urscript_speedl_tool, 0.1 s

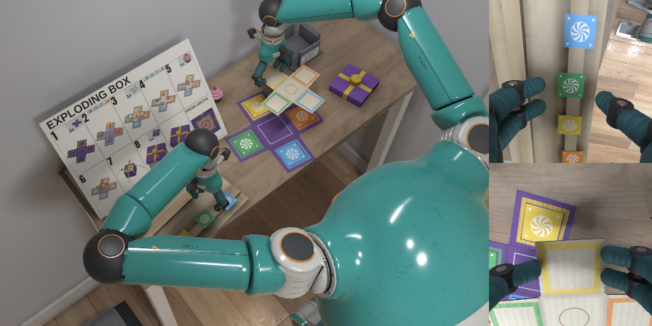R 72 1133 982, 2 100 0, 66 -1 76, 51, tips 0 -34 133, 12 33 135, -12 34 135. L -92 1140 598, -1 100 0, 75 0 -66, 47, tips 0 32 145, 12 -31 147, -12 -31 147. Base. Camera 2021, 0 85 52, 100 0 0

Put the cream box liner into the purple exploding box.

speedl(in_tool([0.016, -0.095, 0.004, 0.00, -0.01, 0.69]), a=5) # right
rq_move(184) # right
set_thumb([0.000, 0.000, 0.000]) # right
set_index([0.000, 0.000, 0.000]) # right
set_middle([0.000, 0.000, 0.000]) # right
speedl(in_tool([0.000, 0.000, 0.000, 0.00, 0.00, 0.00]), a=5) # left
rq_move(160) # left
set_thumb([0.000, 0.000, 0.000]) # left
set_index([0.000, 0.000, 0.000]) # left
set_middle([0.000, 0.000, 0.000]) # left
set_base([0.000, 0.000, 0.00])
